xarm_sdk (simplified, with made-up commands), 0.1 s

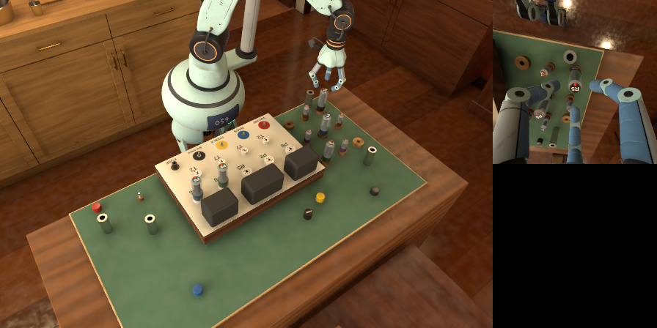R 283 284 146, -1 -1 -100, 35 94 -1, 53, tips 0 -34 147, 30 17 146, -29 17 146. Base. Camera 1014 -583 999, -52 38 -77, 57 82 3
arm.set_servo_cartesian([282.9, 284.5, 146.5, -179.5, -0.2, 159.7])
arm.set_gripper_position(314)
arm.move_thumb(0.0, -34.3, 146.7)
arm.move_index(29.8, 17.3, 146.2)
arm.move_middle(-29.4, 17.2, 146.2)
base.move(0.0, 0.0, 0.0)

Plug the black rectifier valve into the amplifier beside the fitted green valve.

arm.set_servo_cartesian([283.4, 284.1, 139.9, -179.5, -0.2, 159.7])
arm.set_gripper_position(286)
arm.move_thumb(0.0, -28.3, 146.7)
arm.move_index(24.9, 14.3, 146.3)
arm.move_middle(-25.1, 14.3, 146.2)
base.move(-0.1, 0.0, 0.0)
